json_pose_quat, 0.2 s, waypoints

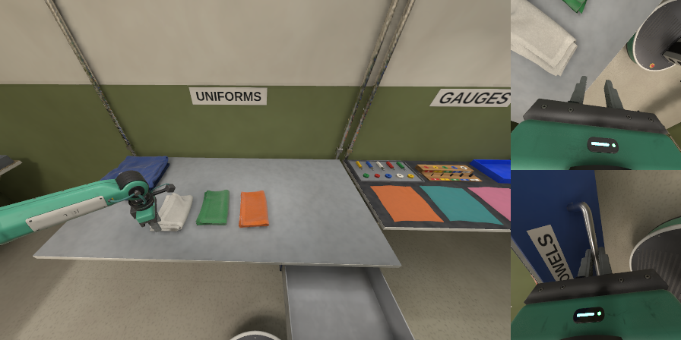R 137 -333 680, 72 -3 -70, -70 1 -72, 12. L 502 371 989, 0 1 -100, -91 -42 0, 34. Base. Head 0 40. Camera 140 -1 1562, 76 0 -64, 0 -100 0
{"right": {"position": [0.137, -0.333, 0.680], "rotation": [0.267, -0.645, 0.659, -0.282], "gripper": 0.012}, "left": {"position": [0.502, 0.371, 0.989], "rotation": [0.003, -0.843, 0.538, 0.004], "gripper": 0.034}, "base": [0.000, 0.000, 0.000], "head": [0.001, 0.697]}

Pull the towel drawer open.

{"right": {"position": [0.123, -0.331, 0.683], "rotation": [0.265, -0.647, 0.659, -0.278], "gripper": 0.000}, "left": {"position": [0.501, 0.372, 0.989]}}
